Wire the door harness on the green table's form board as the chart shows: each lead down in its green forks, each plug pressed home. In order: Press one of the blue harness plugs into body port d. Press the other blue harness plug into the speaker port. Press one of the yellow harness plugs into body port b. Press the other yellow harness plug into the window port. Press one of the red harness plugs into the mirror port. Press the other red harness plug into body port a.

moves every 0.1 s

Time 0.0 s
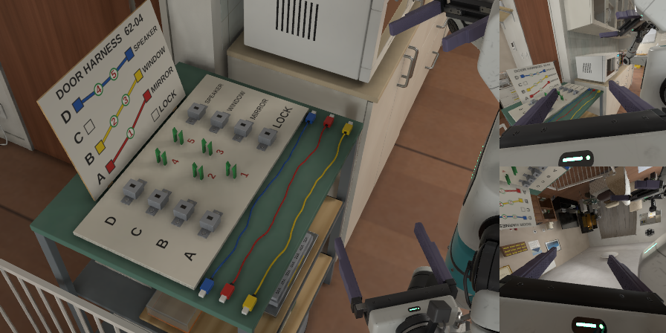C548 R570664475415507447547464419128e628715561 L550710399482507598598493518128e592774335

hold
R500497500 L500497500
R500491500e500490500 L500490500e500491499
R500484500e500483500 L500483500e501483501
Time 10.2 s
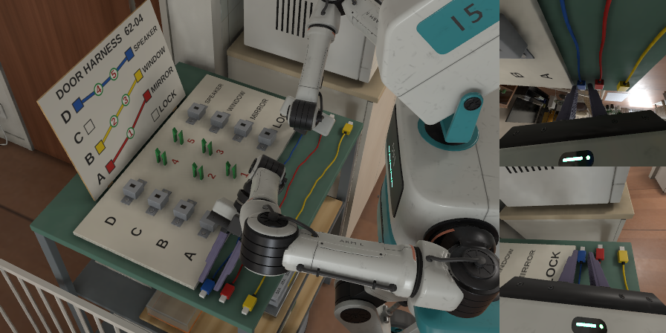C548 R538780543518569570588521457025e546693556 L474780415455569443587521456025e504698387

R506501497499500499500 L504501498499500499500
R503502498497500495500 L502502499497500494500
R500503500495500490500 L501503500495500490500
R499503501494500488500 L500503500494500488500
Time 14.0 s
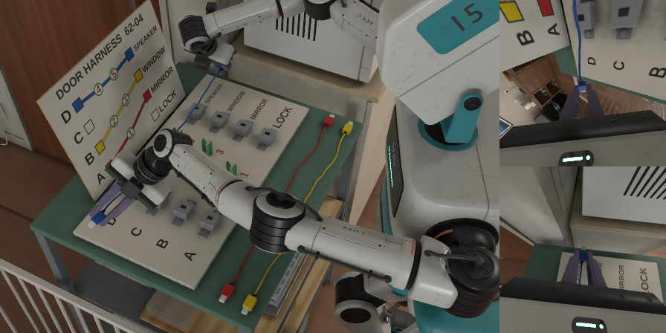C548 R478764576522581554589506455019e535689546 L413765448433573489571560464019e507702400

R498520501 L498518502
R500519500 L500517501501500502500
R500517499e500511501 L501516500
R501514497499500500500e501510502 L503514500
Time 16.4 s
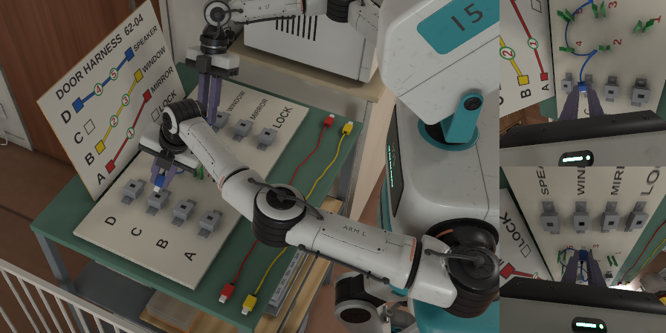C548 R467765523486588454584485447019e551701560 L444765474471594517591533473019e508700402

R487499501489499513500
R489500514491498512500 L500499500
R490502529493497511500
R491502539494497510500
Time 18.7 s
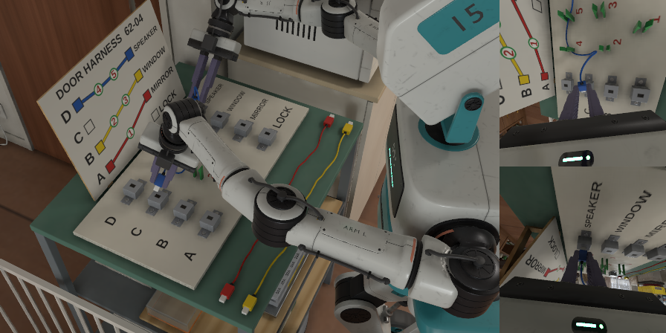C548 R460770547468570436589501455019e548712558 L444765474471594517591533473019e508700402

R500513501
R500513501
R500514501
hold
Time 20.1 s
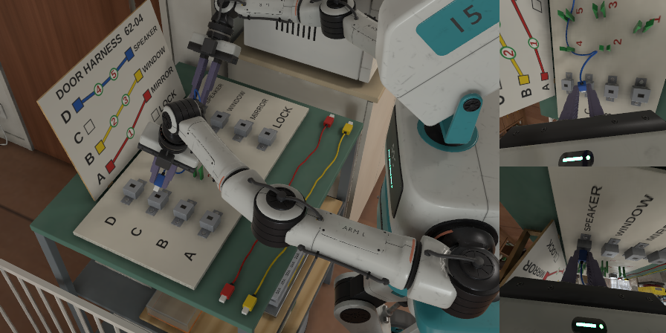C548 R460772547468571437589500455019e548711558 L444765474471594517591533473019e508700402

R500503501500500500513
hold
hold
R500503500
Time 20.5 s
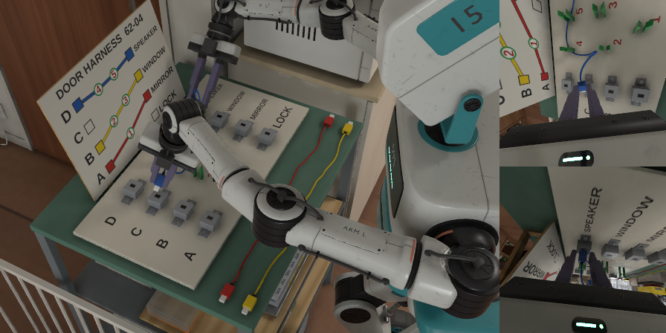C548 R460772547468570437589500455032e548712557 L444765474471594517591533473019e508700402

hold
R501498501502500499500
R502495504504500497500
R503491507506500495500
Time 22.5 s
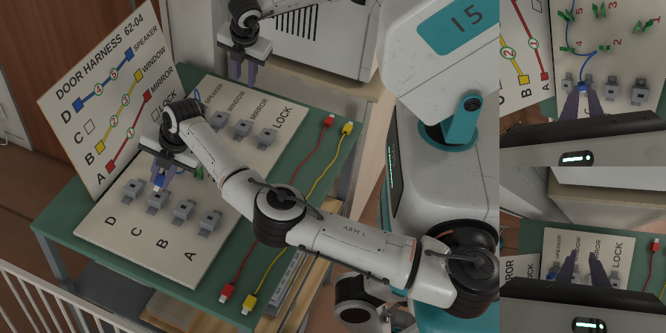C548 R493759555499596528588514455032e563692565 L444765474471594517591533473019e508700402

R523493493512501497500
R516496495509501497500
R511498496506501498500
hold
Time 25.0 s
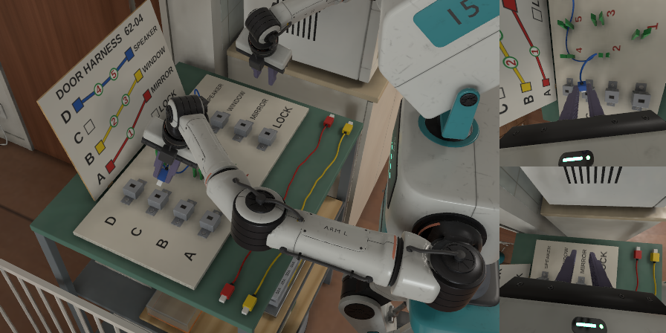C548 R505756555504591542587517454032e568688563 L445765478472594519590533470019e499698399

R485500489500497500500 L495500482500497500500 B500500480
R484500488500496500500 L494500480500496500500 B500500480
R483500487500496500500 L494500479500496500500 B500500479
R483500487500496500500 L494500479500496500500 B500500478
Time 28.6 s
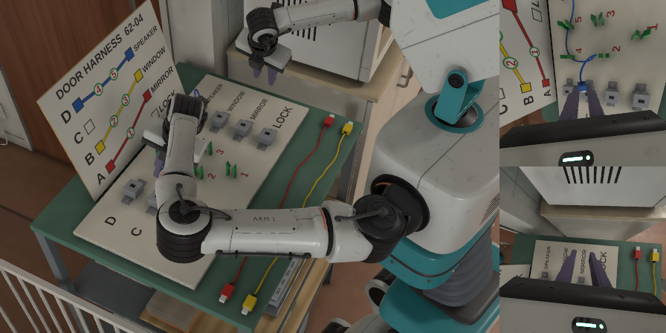C548 R505757555505591541587517453032e576688537 L445765478472594519590533470019e470695391

R492500493500498500500 L497500490500498500500 B500500493
R493500495500498500500 L498500491 B500500495
R494500496 L498500493500499500500 B500500496
R495500496501499500500 L498500494
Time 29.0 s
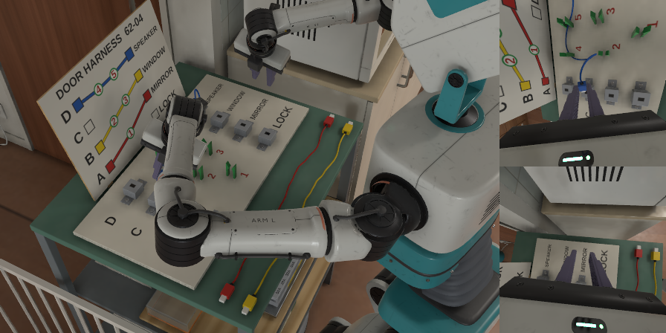C548 R504757554504591541587517454032e576689535 L445765477471594519590533471019e469695389

R496500497500499500500 L498499495500499500500
R497500498500499500500 L499499496500499500500
L500500498
hold
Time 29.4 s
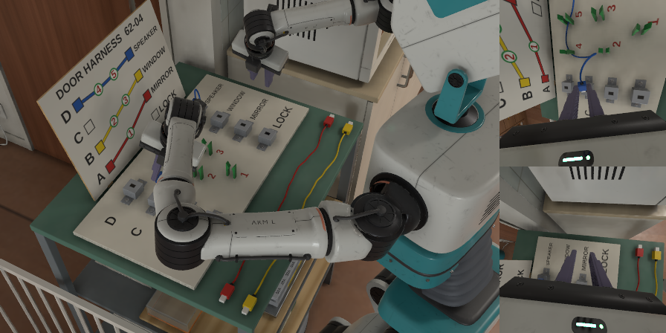C548 R503756553504591542588517455032e575689534 L444765475471594518590533472019e469695388

hold
L501500502501501499500
L502500505503501497500
L503500508506502494500
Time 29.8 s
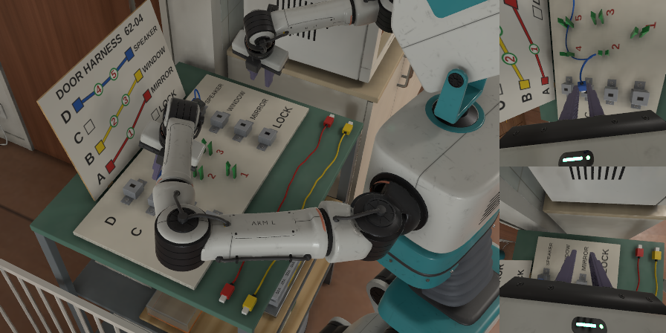C548 R503757553504591542588517455032e575689534 L445765476473594520591532472019e469696388

L505501511508504492500
L507502514511505490500
L509501517512506489500
L509500517512506488500
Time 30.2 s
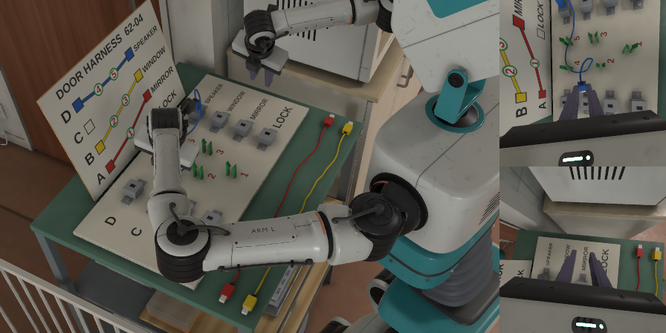C548 R503756553504591542588517455032e575689534 L448765483492592538592521468019e470699384

L508500517513506488500
L504500514513505489500
L499500510512505489500
L490501504510505489500
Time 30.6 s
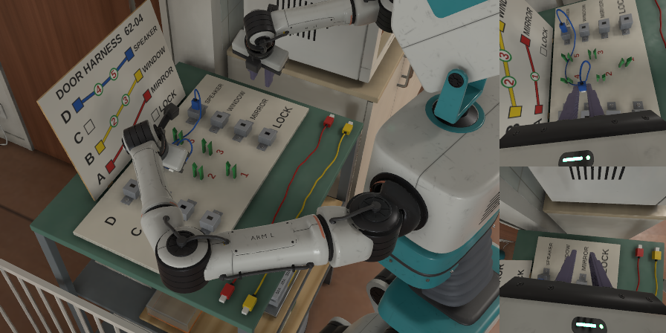C548 R503756553504591542588517455032e575689534 L449765488511584554593511464019e470704382

L479501497509505490500
L469502489508505491500
L462503484506505492500
L463502484505504494500
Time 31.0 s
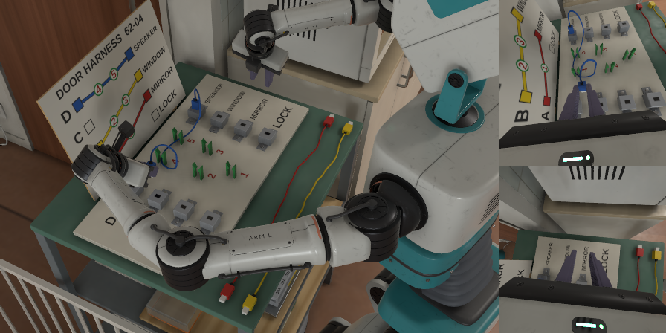C548 R503756553503591542588517455032e575689534 L437766484525576561591504458019e470709387

L468502486504503495500
L477502489503502497500
L485501493501501498500
L492501496
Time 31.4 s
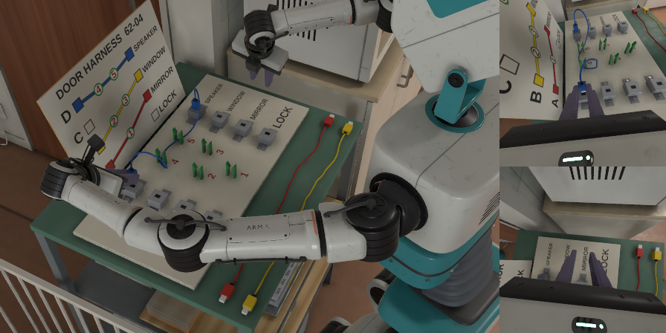C548 R503756553504591542588517455032e575689534 L426767479532570563589500455019e469712397

L497500499500500500500
hold
hold
L500501499
hold
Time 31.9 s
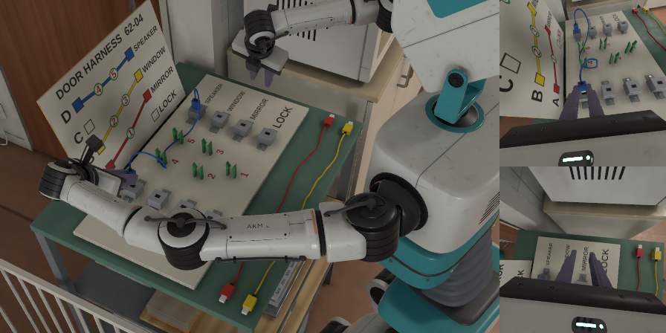C548 R503756553504591542588517455032e575689534 L426767479532570563589500455019e469712398

L499502498
L499503498501500499500
L500504499
L500505499
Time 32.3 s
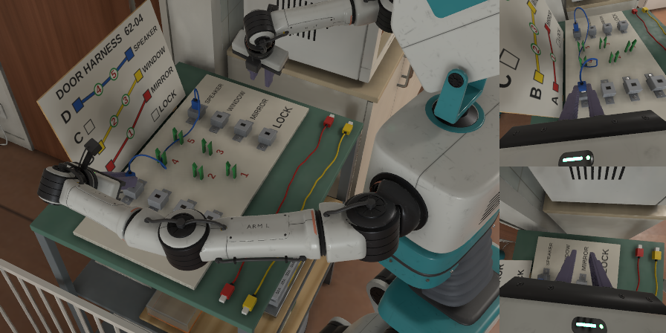C548 R503757553504591542588517455032e575689534 L425768478532570564589500455019e469713398

L500505500
L500505500
L500505500
L499505499
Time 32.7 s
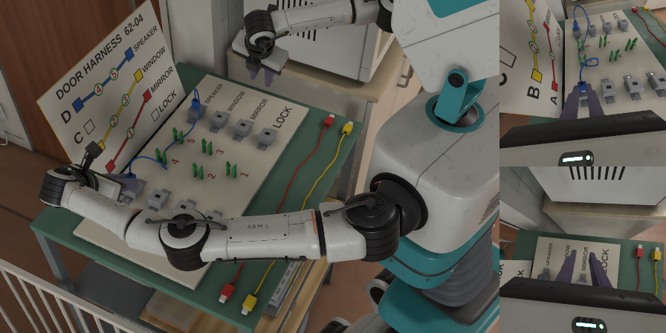C548 R503756553504591542588517455032e575689534 L426770478532569564589500455019e469714399

hold
hold
hold
L500505499
L500507499
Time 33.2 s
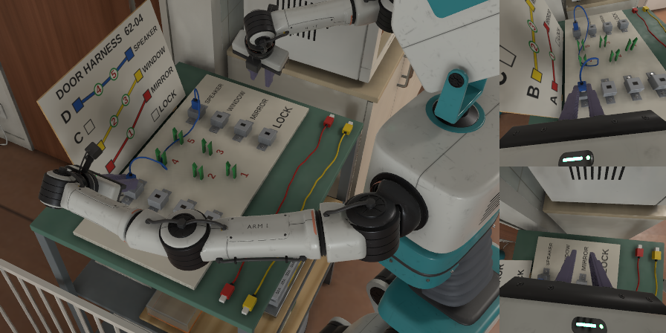C548 R503756553504591542588517455032e575689534 L425770478532569565589500455019e469714399

L500510499
L499511499
L500513499
L500513499
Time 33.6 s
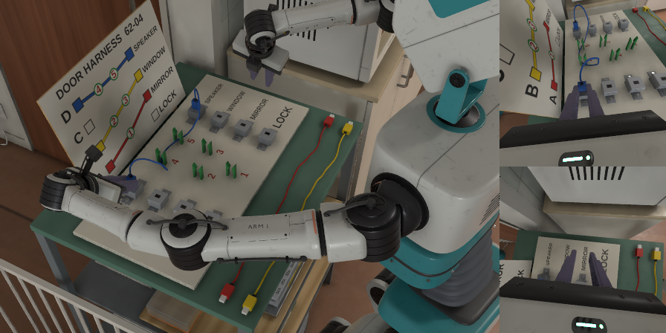C548 R503756553503591542588518455032e575689534 L425771478532568565589500455019e469715399

L500513499
hold
hold
hold
L500506500
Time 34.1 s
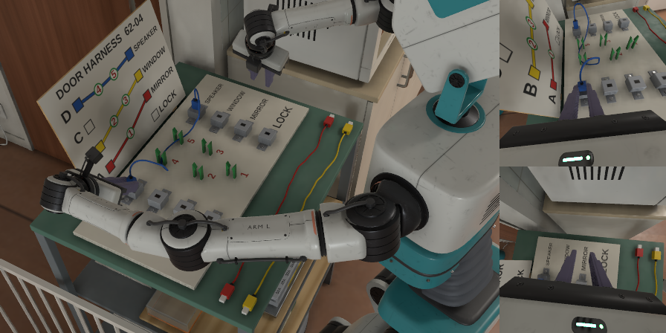C548 R503756553503591542588517455032e575689534 L425772478533568566590500455019e469715400

L500504500
L500501500
L500499500
hold
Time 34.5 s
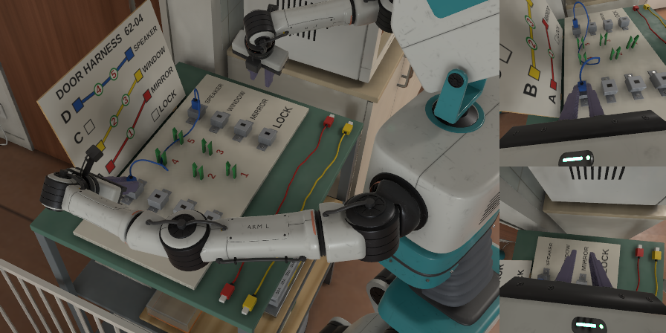C548 R503757553504591542588517455032e575689534 L425772478532569564589500455019e469715399

hold
hold
L500498499
hold
hold
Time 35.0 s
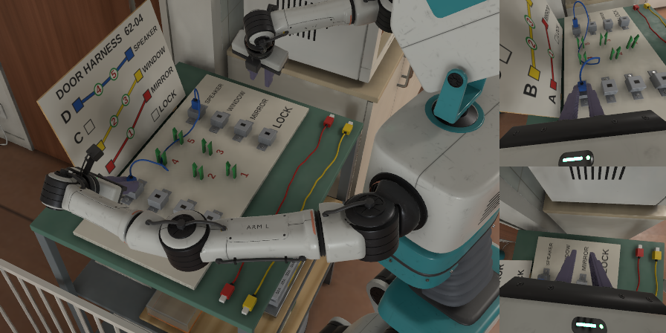C548 R503757553504591542588517455032e575689534 L425772478532570564589500455019e469715399

L500500500
L500503500500501500513
hold
hold
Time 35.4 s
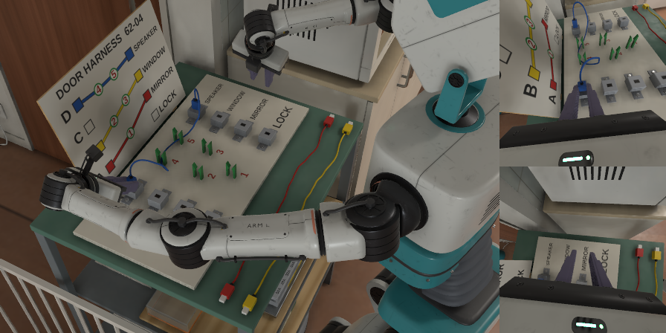C548 R503756553504591542588517455032e575689534 L425772478533569564589500455019e469715400

hold
hold
hold
L500500500
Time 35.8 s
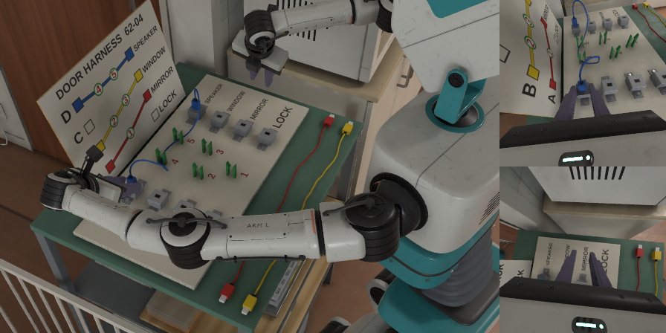C548 R503756553504591542588517455032e575689534 L425773478533570564589500455032e469715400

R503500499 L499498499498500501500
R508500498500501499500 L498496497496500502500
R514500498501502498500 L497492494493499504500
R519501497501502498500 L496489492490499505500
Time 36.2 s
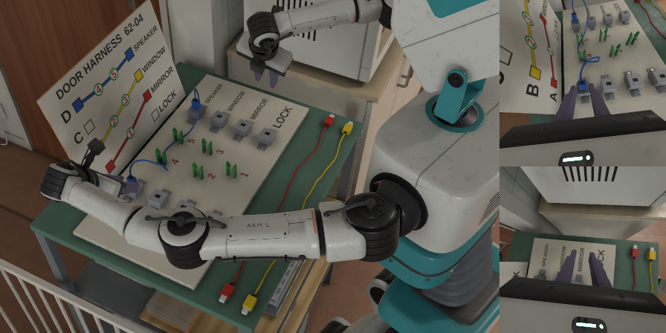C548 R507757552506590543587516454032e576688535 L424770476529576558589500455032e469712399

R525501495501503498500 L496486490487500507500
R529501495501504497500 L496486489485500508500
R531501494501504496500 L497489486484500509500
R532501494501504496500 L497491485484500509500
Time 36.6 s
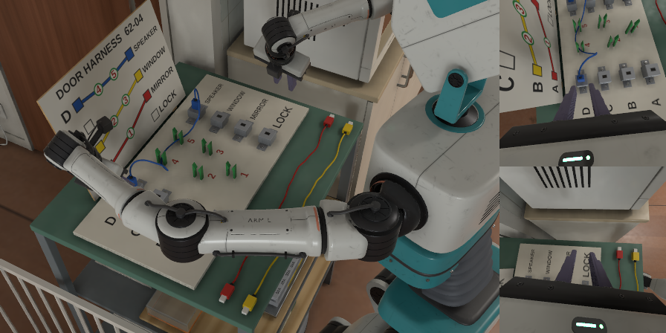C548 R520757550512589544585514450032e583686541 L423765471519590539589501455032e468704397

R533501493501504496500 L498493485485499510500e499480497
R533501493501504496500 L499495486485499510500
R533501493501504496500 L499496485485500510500
R532501494501504496500 L500496484485500510500
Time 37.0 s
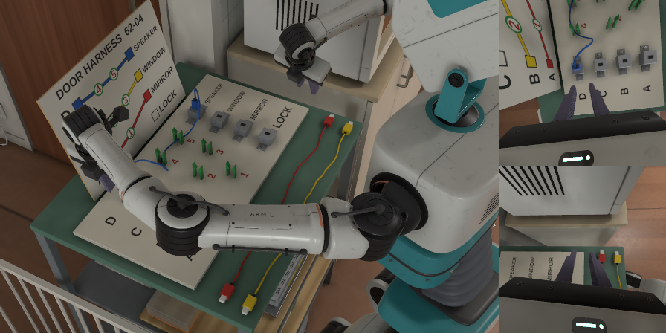C548 R534757547519587545583511445032e589684545 L422763464504598517589504455032e469697395

R532502494501504496500e511488503 L503495485485500509500
R533501493501504496500e511485502 L507496485486500509500
R532500493501504496500e511487502 L516498486487502508500
R531501493501504496500e510485500 L526499488488503507500
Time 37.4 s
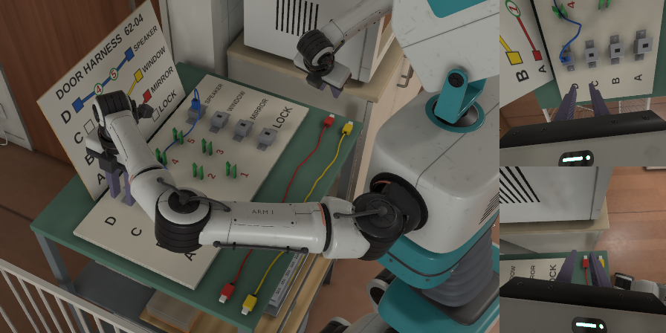C548 R549758544526585546580508441032e594679547 L428761458491600497588507453032e469693394

R531501494501504496500e509488500 L536501489490504506500
R531501494501504496500e510494503 L544502490491505505500
R531501494501504497500 L549503490491506504500
R530501494501504497500 L550503491491507503500
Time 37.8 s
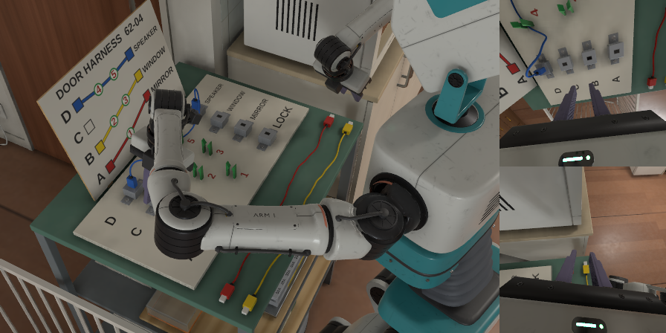C548 R562758542532583546577505436032e599675548 L447762454481597485583507445032e470690390

R530501493501504496500 L551504491491507503500
R530501493501504496500 L551504491492506503500e500494508
R530501494501504496500 L552503491492506503500e500493514
R531501494501504496500 L552503491491506503500e500493522
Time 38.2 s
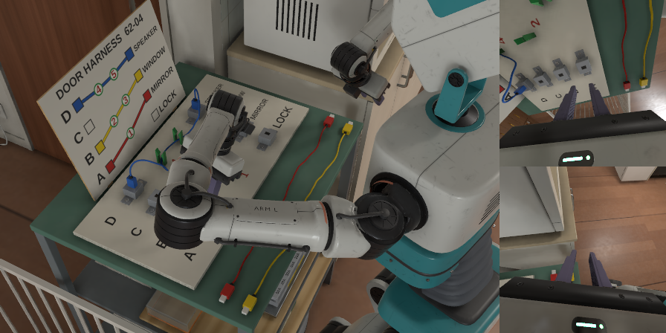C548 R574759539538581545574503433032e604675550 L466763450474594477578506437032e470688393

R530501494501504497500 L551504491491506503500
R529500494501504497500 L549503492492506503500
R526500494501504497500 L544502493492505502500e506488537
R521501495501503497500 L537502494493504501500e508484534
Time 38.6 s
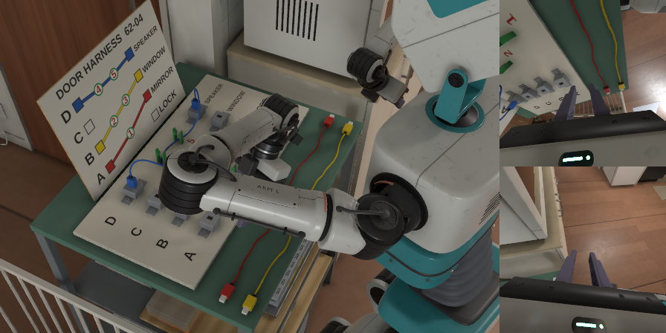C548 R588759536545578544570501428032e608675552 L489764446465588467571502429032e471685407

R515501497501502498500 L527502496495503501500e506492526
R510500498 L517502497497502501500e504498518
R505500499500501499500 L509501498
hold
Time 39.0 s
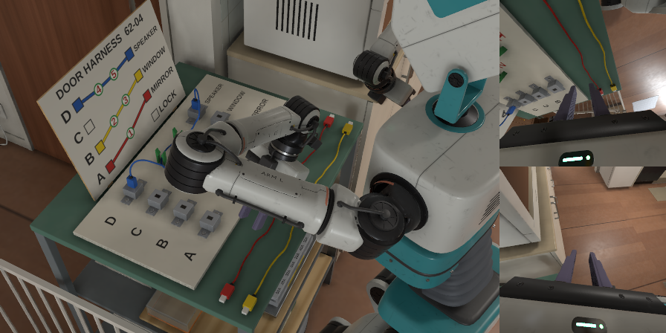C548 R592759536547577544568500427032e610675552 L496765445463586465569500427032e473682416

L500500500500500499500
hold
B500500501
B500500509
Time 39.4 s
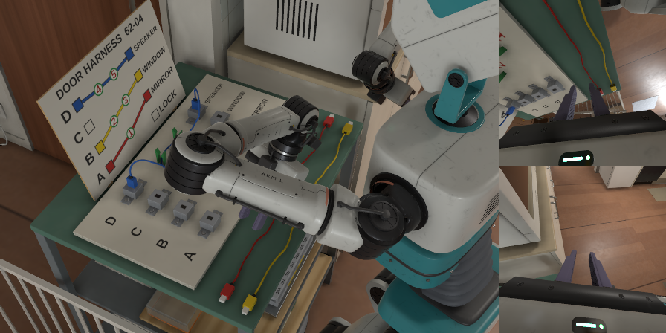C548 R591759536547577544569500427032e610675552 L496765445464586465569500428032e473682415

B500500525
R499499499 B500500542
B500500555
L500500499 B500500562
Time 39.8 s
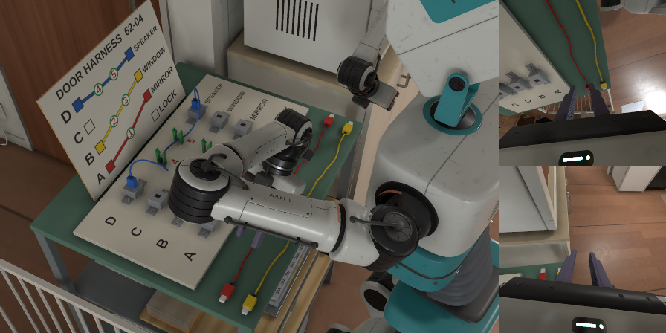C548 R579759534541577549576500436032e596675553 L495765433468586461577500436032e476682401

B500500565
R500500500500499500500 B500500562
B500500554
R500500500500500500500 B500500541
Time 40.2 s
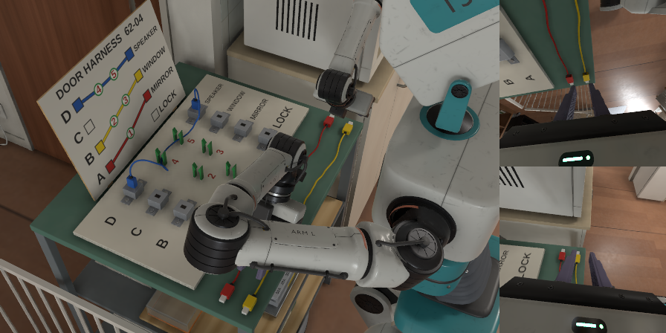C548 R559759528530576557588500453032e573675550 L497765412476586456588500453032e484682378

B500500525
R501501501 L500500501
hold
L500500501
